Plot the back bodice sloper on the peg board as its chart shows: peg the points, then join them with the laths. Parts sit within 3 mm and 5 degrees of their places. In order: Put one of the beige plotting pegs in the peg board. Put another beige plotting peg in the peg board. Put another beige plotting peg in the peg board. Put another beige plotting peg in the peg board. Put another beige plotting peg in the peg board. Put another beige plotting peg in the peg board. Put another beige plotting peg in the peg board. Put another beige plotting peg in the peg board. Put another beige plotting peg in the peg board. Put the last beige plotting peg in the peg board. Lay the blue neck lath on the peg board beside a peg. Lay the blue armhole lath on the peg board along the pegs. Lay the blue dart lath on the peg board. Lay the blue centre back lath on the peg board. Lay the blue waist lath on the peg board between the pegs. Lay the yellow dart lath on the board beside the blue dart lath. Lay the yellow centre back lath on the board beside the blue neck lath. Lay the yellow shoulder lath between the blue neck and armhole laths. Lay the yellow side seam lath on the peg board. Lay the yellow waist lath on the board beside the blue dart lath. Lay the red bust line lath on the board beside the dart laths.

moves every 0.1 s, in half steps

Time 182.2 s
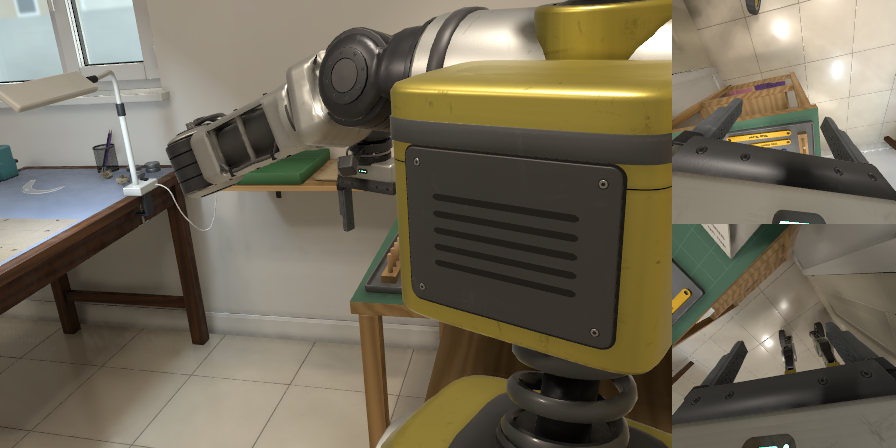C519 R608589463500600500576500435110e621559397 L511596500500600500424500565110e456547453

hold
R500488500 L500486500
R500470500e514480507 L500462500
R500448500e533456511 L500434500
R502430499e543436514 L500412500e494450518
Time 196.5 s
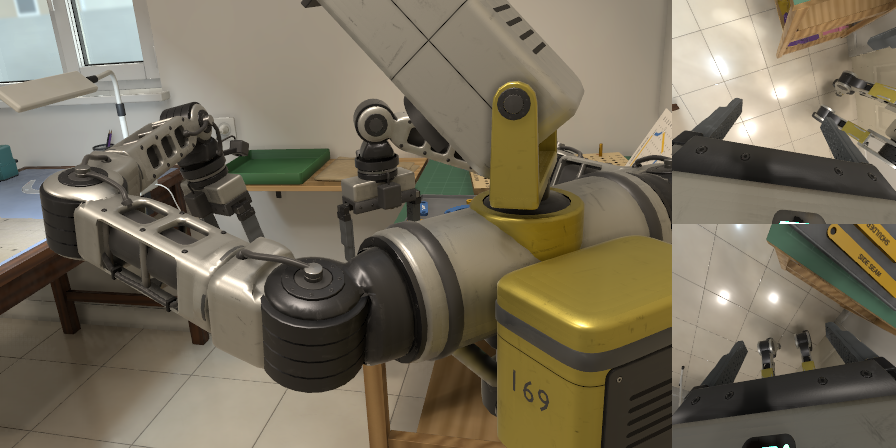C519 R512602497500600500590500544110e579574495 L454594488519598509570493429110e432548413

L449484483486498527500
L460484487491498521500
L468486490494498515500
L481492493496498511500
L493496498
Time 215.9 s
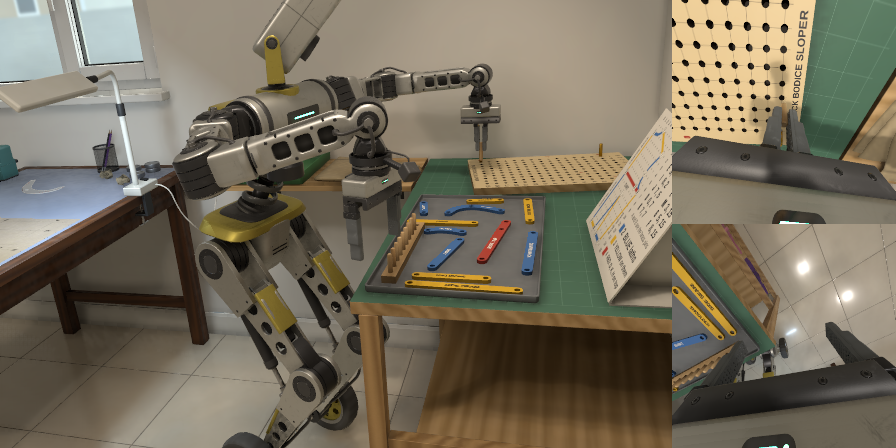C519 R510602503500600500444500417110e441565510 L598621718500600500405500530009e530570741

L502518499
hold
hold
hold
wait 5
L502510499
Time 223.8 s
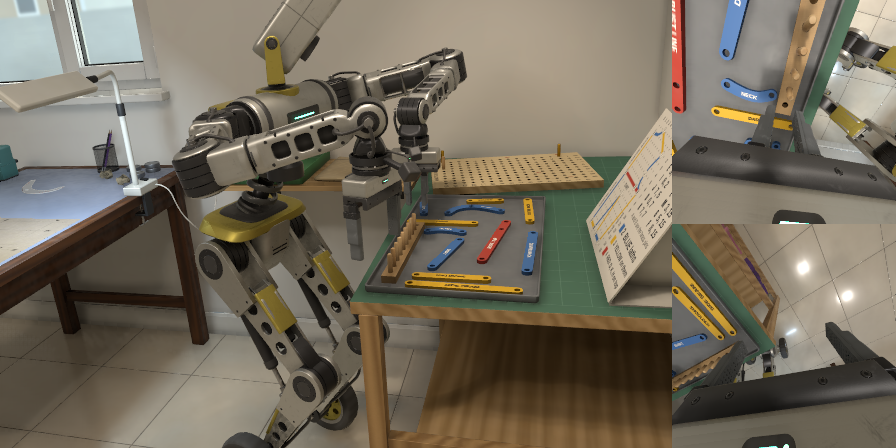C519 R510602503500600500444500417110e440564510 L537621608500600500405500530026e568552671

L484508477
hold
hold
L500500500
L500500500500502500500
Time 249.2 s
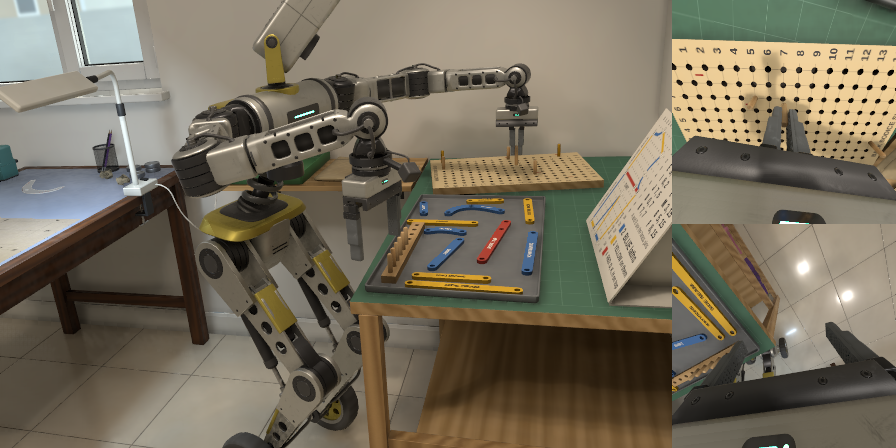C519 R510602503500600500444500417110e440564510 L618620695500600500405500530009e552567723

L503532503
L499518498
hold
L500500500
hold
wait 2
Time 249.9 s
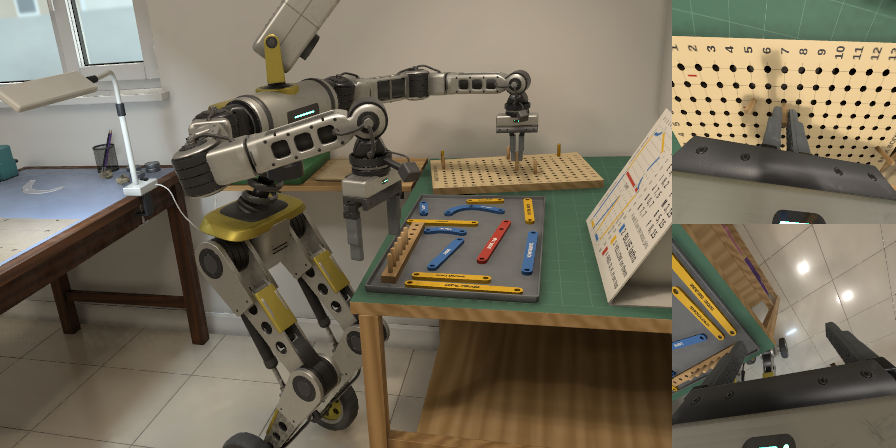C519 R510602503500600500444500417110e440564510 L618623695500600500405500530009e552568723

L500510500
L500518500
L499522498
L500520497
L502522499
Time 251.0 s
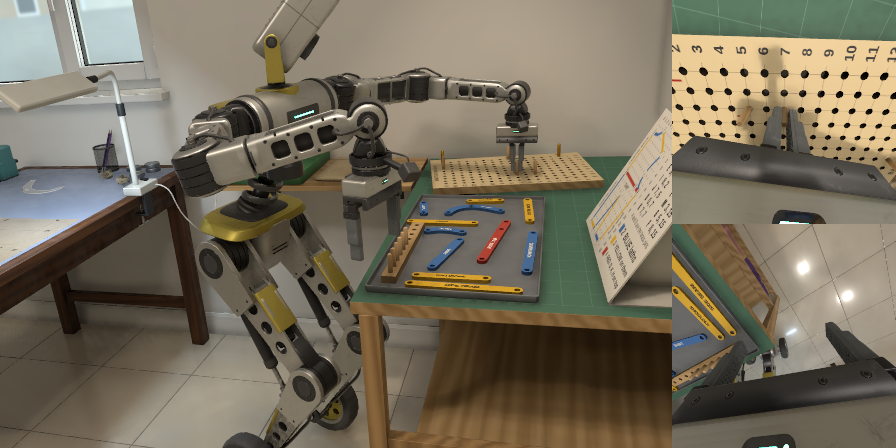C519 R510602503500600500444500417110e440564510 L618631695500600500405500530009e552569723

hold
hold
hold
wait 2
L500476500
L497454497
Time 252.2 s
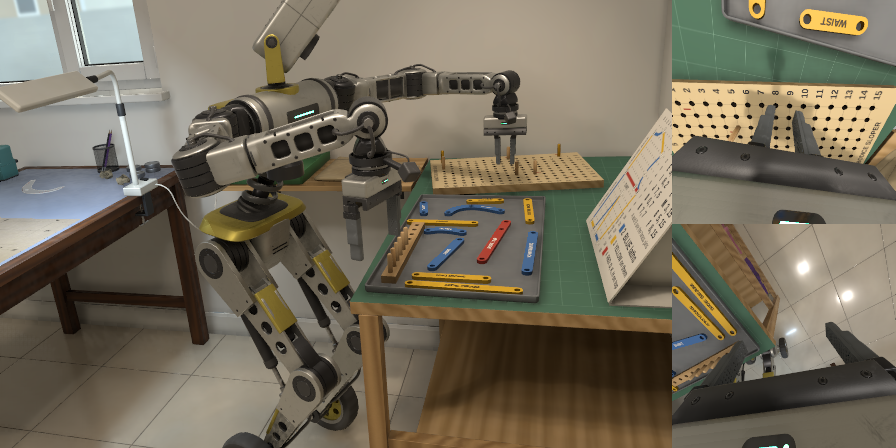C519 R510602503500600500444500417110e440564510 L605621678501600500405500530026e550567725

L432500419
L432500419
L431502417e519500479
L433502418e522496474
L433498418e524506467
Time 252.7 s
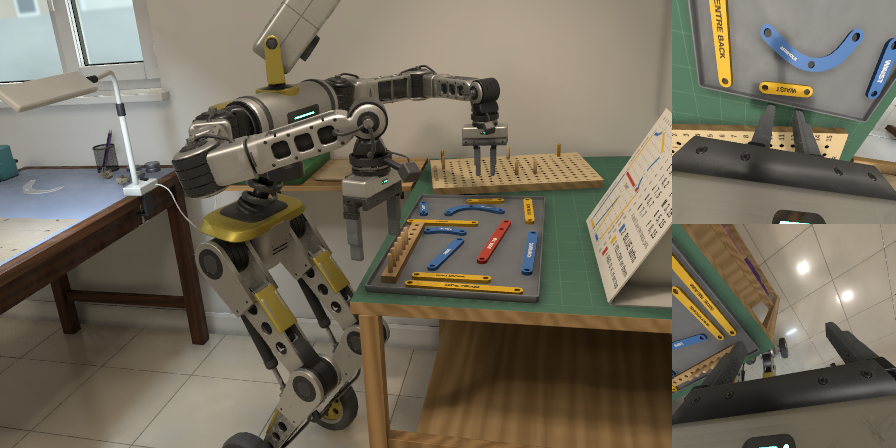C519 R510602503500600500444500417110e440564510 L588621657500600500405500530026e554568721

L432500419e527508461
L432502419
L433500418
L433500418
L432500419
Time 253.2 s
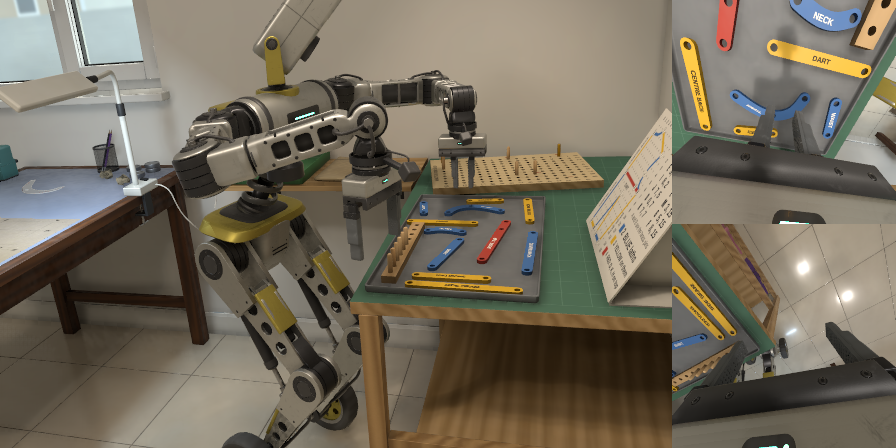C519 R510602503500600500444500417110e440564510 L568621632500600500405500530026e563570706

L432500419
L432500419
L433500418
L433500418
L433500420e506498401
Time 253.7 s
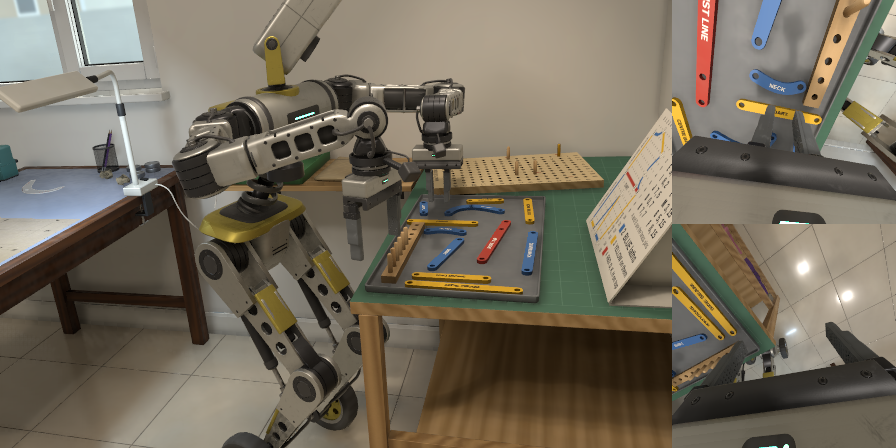C519 R510602503500600500444500417110e440564510 L551621612500600500405500530026e569573681

L433500420
L437500422
L442500428
L447500437
L456500448
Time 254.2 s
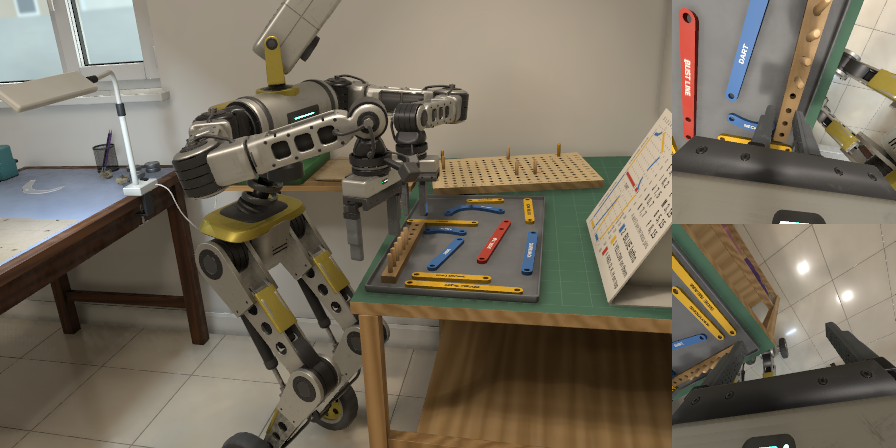C519 R510602503500600500444500417110e440564510 L534621590500600501405500530026e566573656

L464500457
L473504468
L482506479
L491506489
hold
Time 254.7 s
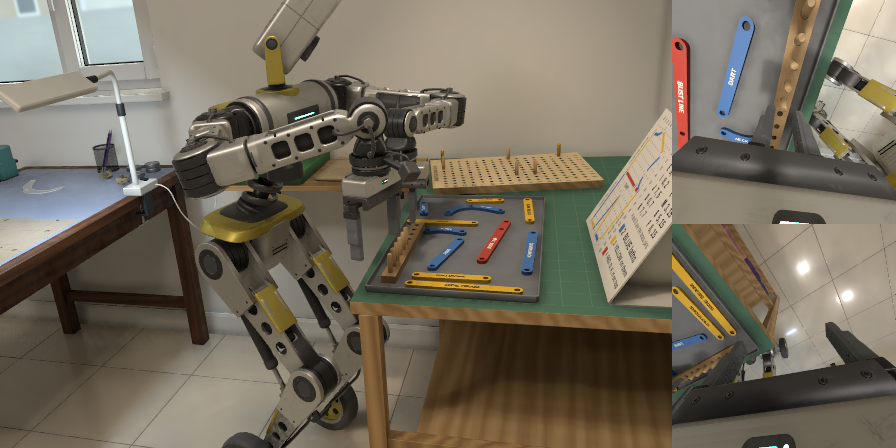C519 R510602503500600500444500417110e440564510 L528622584500600500405500530026e563573646

hold
hold
hold
L500520500
L500538500
L500544500
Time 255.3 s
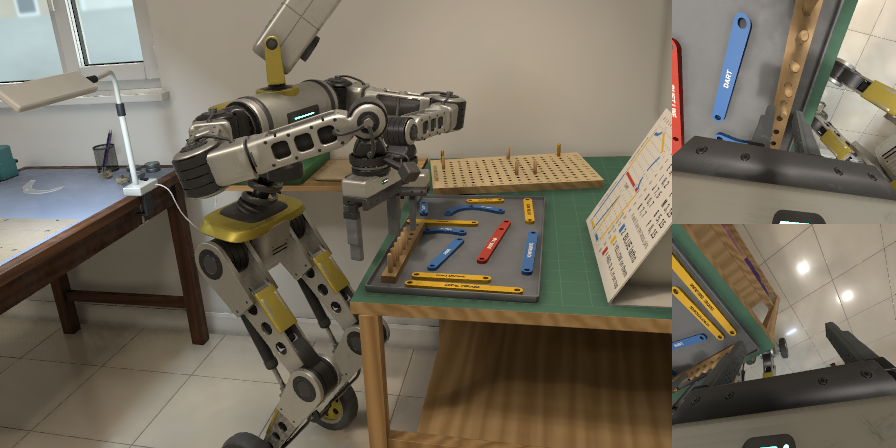C519 R510602503500600500444500417110e440564510 L528627584500600500405500530026e563576647

L500540500
L500524500
hold
hold
L500500500500498500474
hold
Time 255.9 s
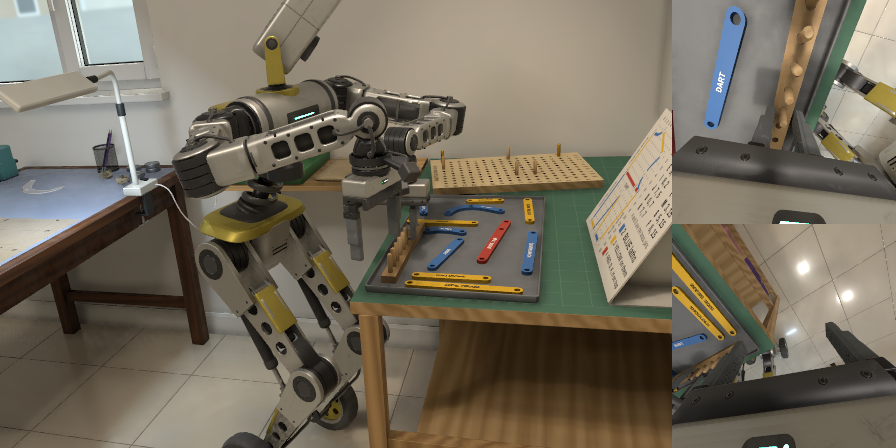C519 R510602503500600500444500417110e440564510 L528632584500600500405500530026e563578647

hold
hold
hold
hold
L500476500
L501450502
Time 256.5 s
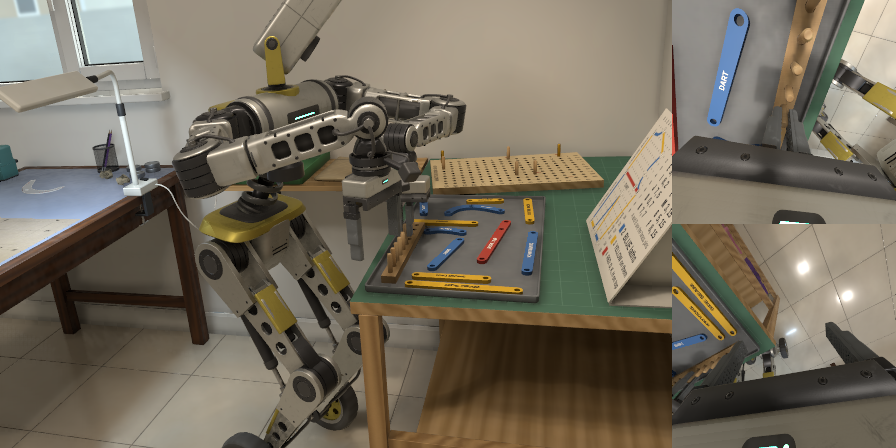C519 R510602503500600500444500417110e440564510 L528628584500600500404500530009e563578647

L509428511
L523420525
L544442546
L562474568
L571492579
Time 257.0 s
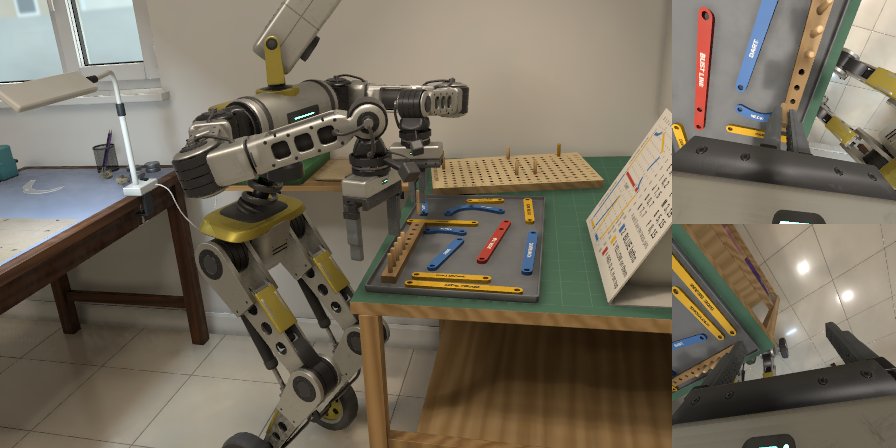C519 R510602503500600500444500417110e440564510 L539614596500600500404500530009e567570659

L573498580
L573500577
L573502577
L573500580
L573500580
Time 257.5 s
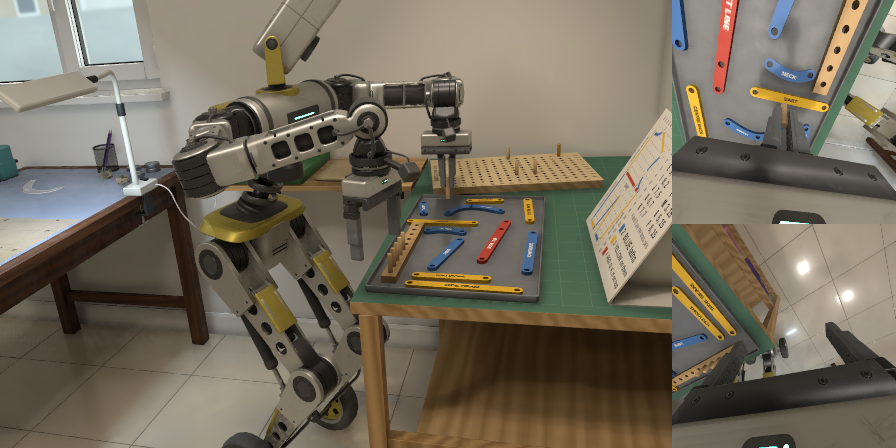C519 R510602503500600500444500417110e440564510 L559614618500600500404500530009e568570686

L571500579
L573500577
L573500577
L574500579
L573500580
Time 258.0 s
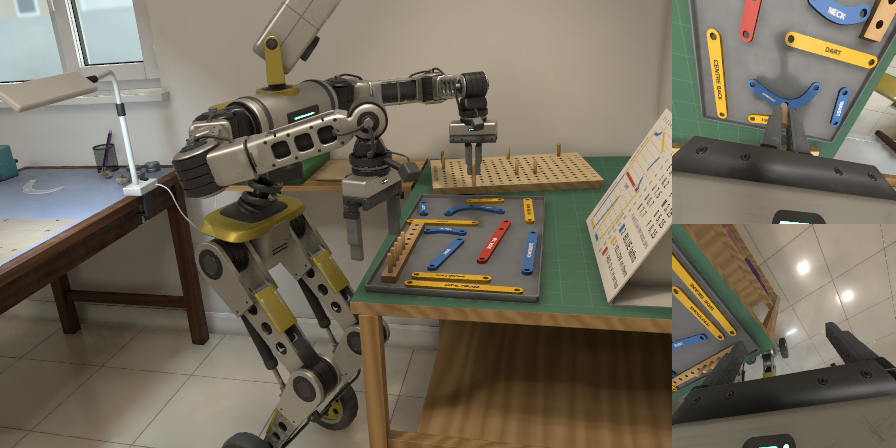C519 R510602503500600500444500417110e440564510 L579614640500600500404500530009e562569708

L571500579
L573500577
L573500577
L571500579e483490527
L571500579e487492519
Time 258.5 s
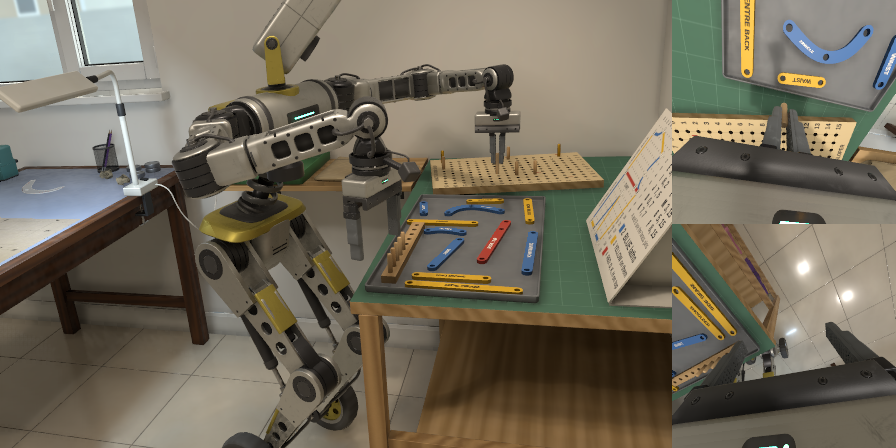C519 R510602503500600500444500417110e440564510 L599614662500600500404500530009e556568718

L571500579e493496511
L569502576e497496505
L562504568
L555510559
L539526540
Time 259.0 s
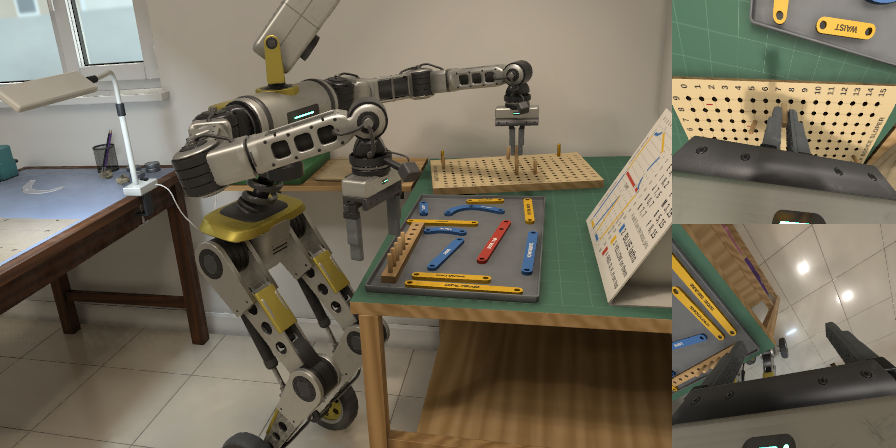C519 R510602503500600500444500417110e440564510 L614615679500600500404500530009e555567720

L522538523
L509540511
L503532503
L500516497
L500504497
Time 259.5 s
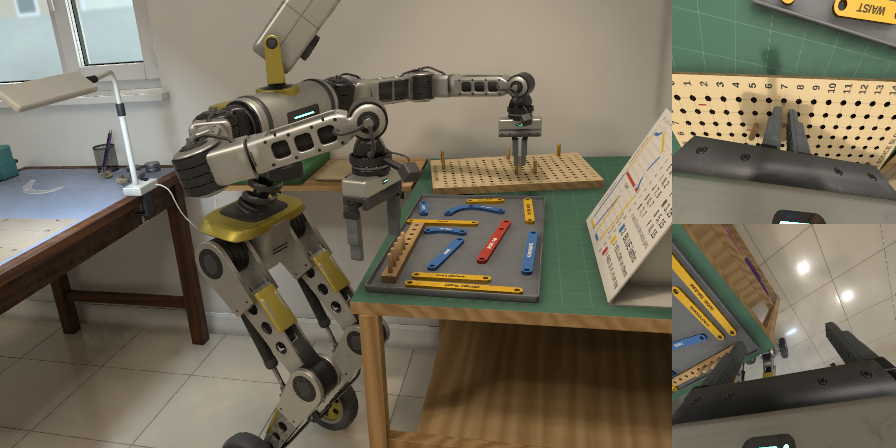C519 R510602503500600500444500417110e440564510 L617623683500600500404500530009e555569719

hold
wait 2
L499510498
L499518498
L499520498
L499520498
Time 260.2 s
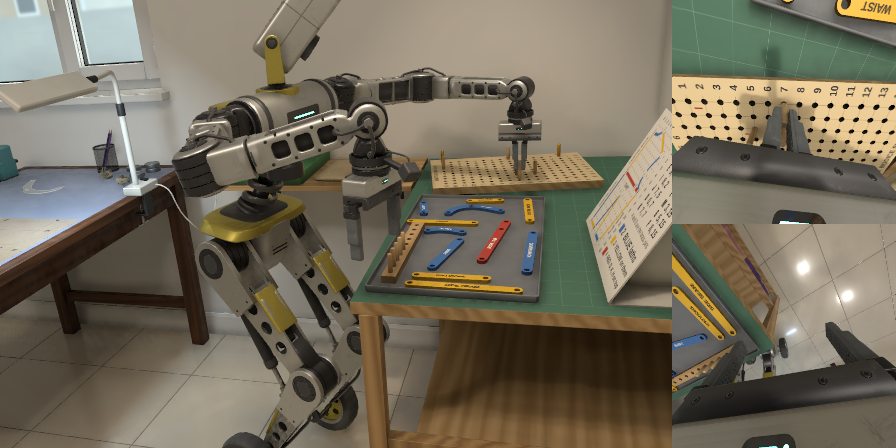C519 R510602503500600500444500417110e440564510 L617626682500600500404500530009e555570719

L500522500
L500524500
L500516500
hold
hold
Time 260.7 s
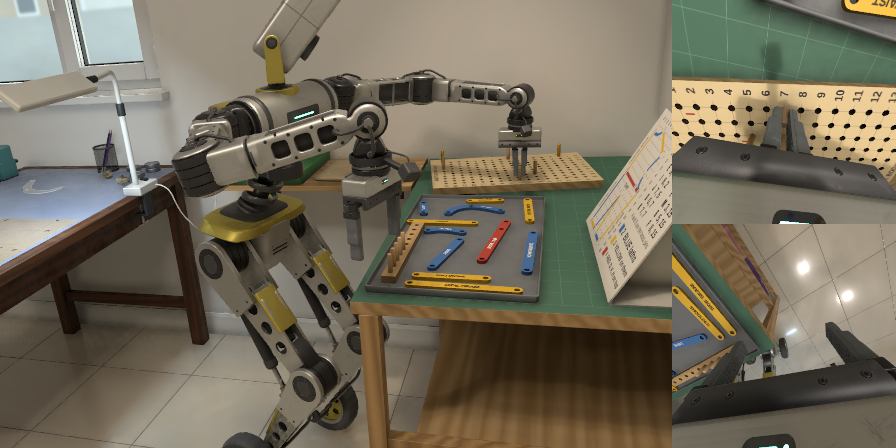C519 R510602503500600500444500417110e440564510 L617631682500600500404500530009e555571719

L500500500500500500517
hold
hold
hold
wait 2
L500478500
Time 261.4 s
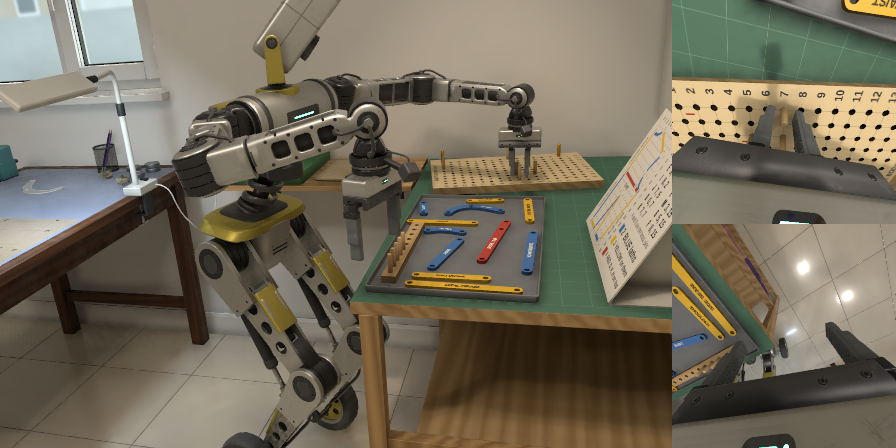C519 R510602503500600500444500417110e440564510 L617630682500600500404500530026e555571719

L496456495
L478452474
L459464451
L443480435
L434494428
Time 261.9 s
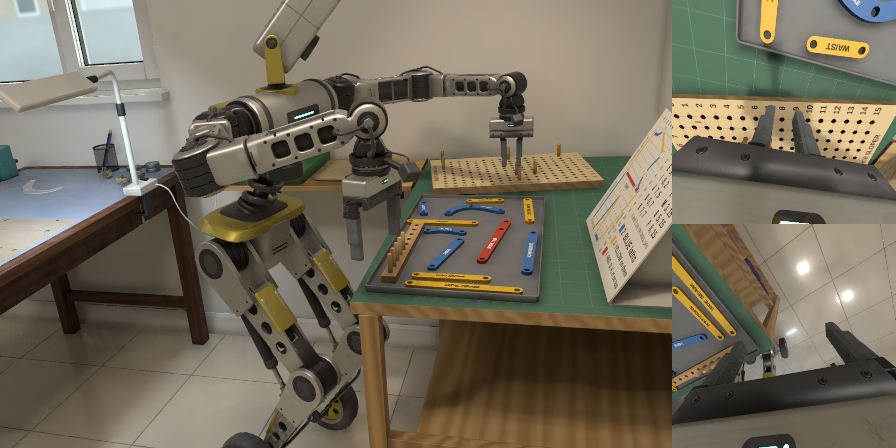C519 R510602503500600500444500417110e440564510 L607621671500600500404500530026e554569720

L432500422
L432500422
L432500422e515498480
L432500422
L432500422
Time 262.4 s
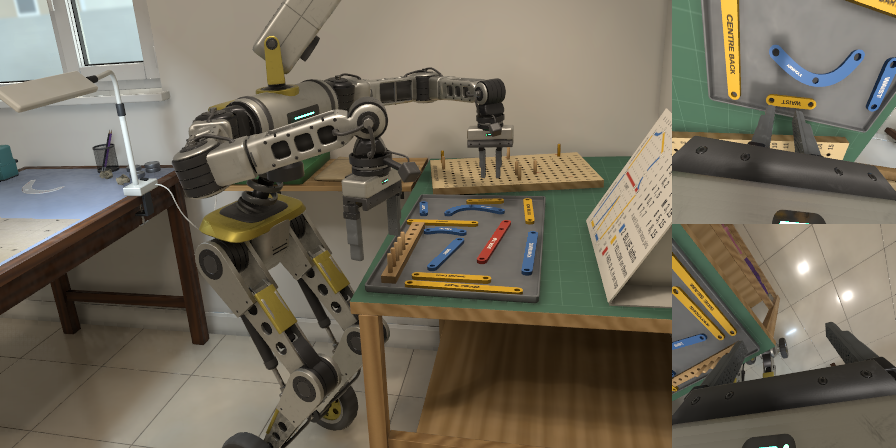C519 R510602503500600500444500417110e440564510 L588621649501600500404500530026e558569715

L432500422
L432500422
L432500422
L432502422
L432502422
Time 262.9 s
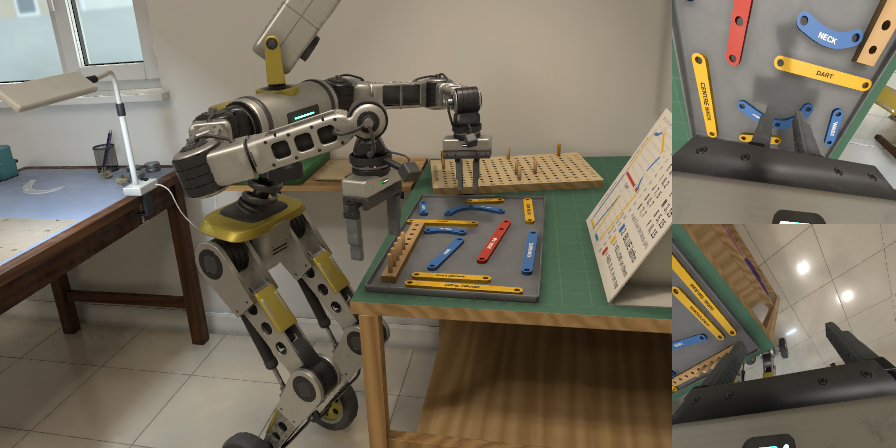C519 R510602503500600500444500417110e440564510 L570621627500600500404500530026e565572701

L430500423
L432500422498502501500e517502421
L432500422
L433500423
L433500423
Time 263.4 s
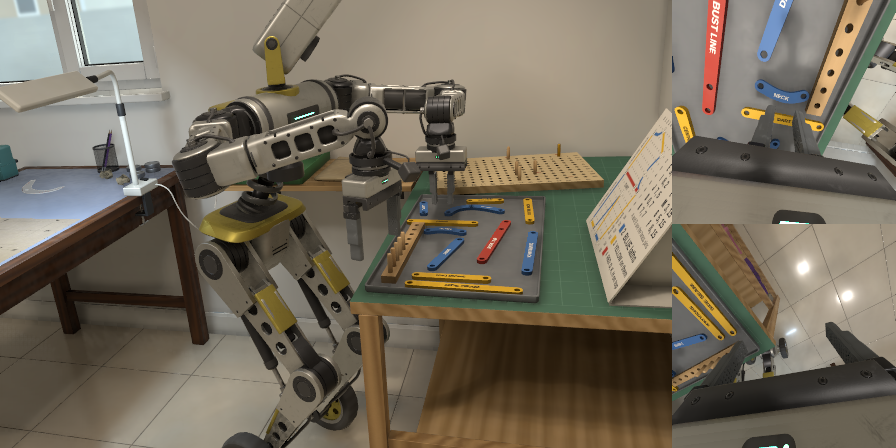C519 R510602503500600500444500417110e440564510 L551621605500600500405500530026e569574677

L432500422
L433500423
L435500426
L440500435
L448498442
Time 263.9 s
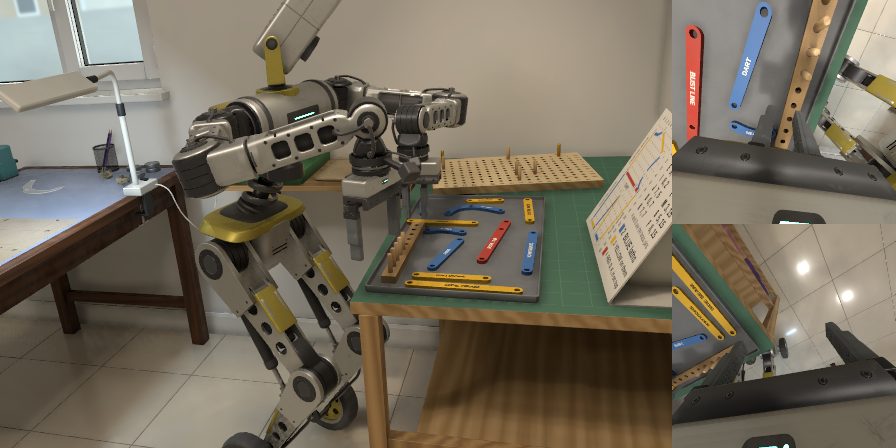C519 R510602503500600500444500417110e440564510 L534621586500600500405500530026e565574652

L458498449
L462500458
L473504471
L483506480
L492506491
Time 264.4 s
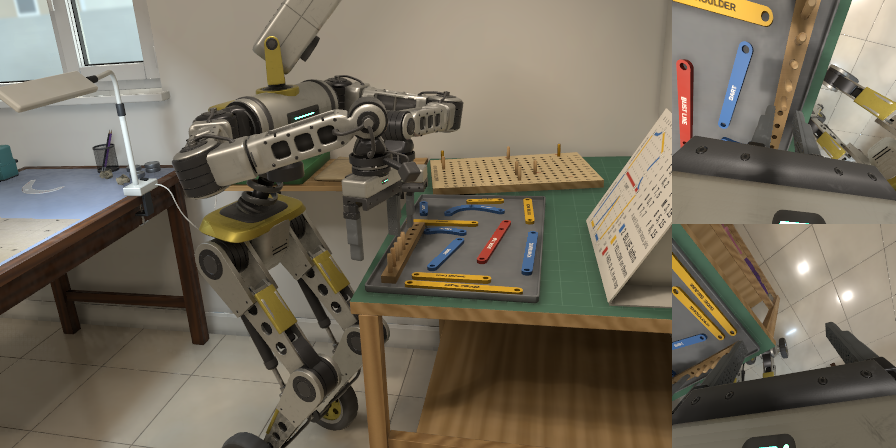C519 R510602503500600500444500417110e440564510 L526622577500600500405500530026e560575640

L497502497
hold
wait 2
L500520500
L500540500
L500546500
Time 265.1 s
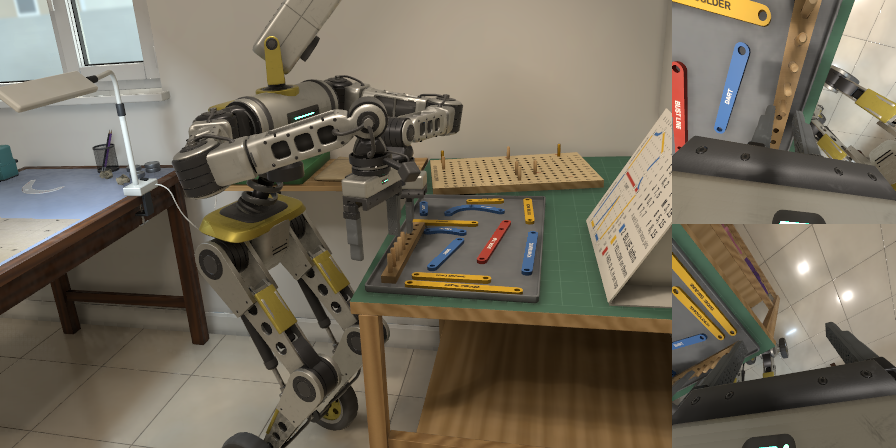C519 R510602503500600500444500417110e440564510 L526626576500600500405500530026e560577640

L501540502
L500524500
L500508500
hold
L500500500500500500474
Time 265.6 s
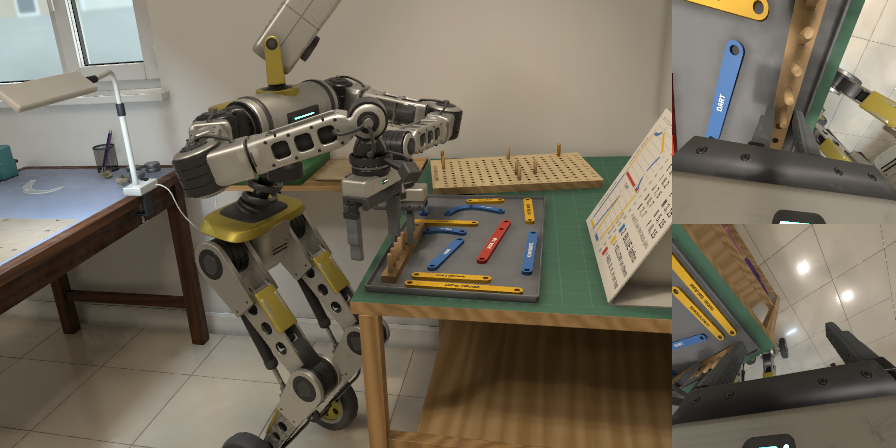C519 R510602503500600500444500417110e440564510 L526632576500600500405500530026e559580641

hold
hold
hold
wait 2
L500474500
L500448503
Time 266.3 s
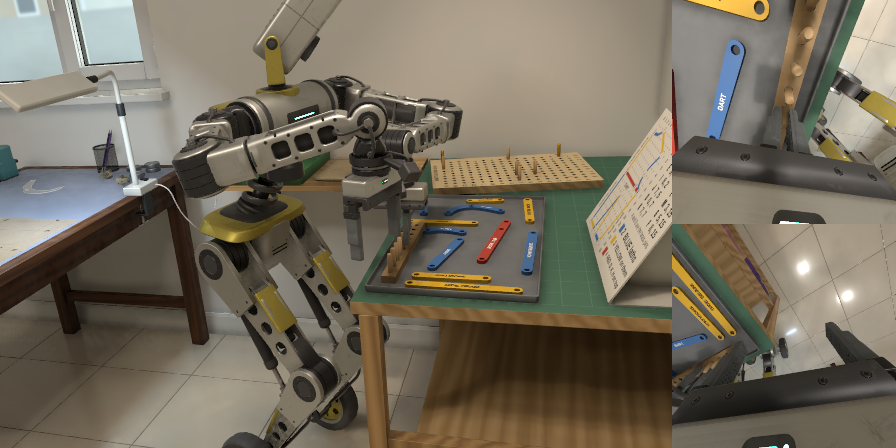C519 R510602503500600500444500417110e440564510 L526631576500600500405500530009e559579640

L507426515
L520420533
L536444558
L550476581
L557494593
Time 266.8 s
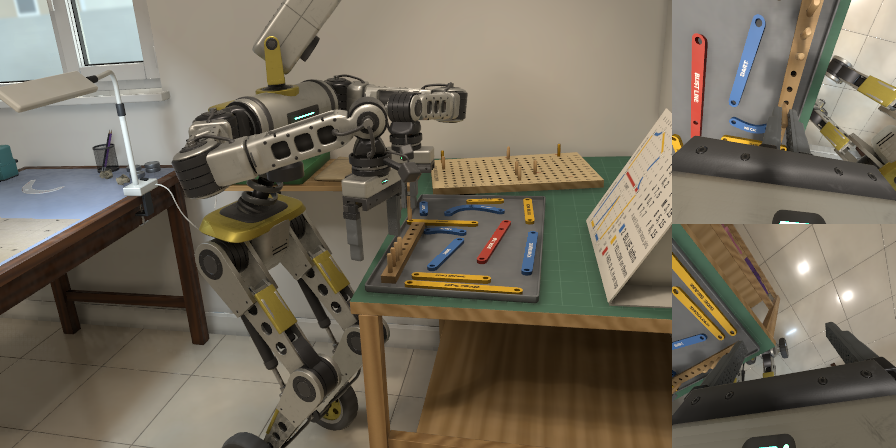C519 R510602503500600500444500417110e440564510 L533614589500600499405500530009e566571652

L559500595
L556500594
L556500594
L556502594
L557502593
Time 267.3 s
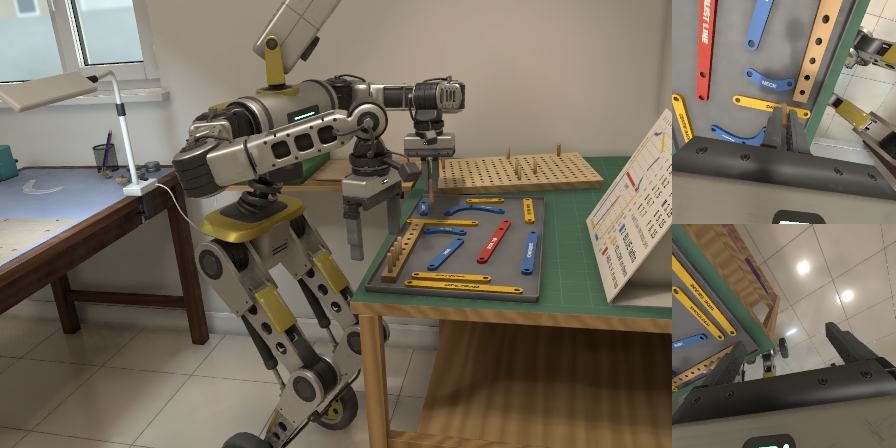C519 R510602503500600500444500417110e440564510 L548614615500600499405500530009e569572683

L557500593
L557500593
L556500594
L556500594
L557500593
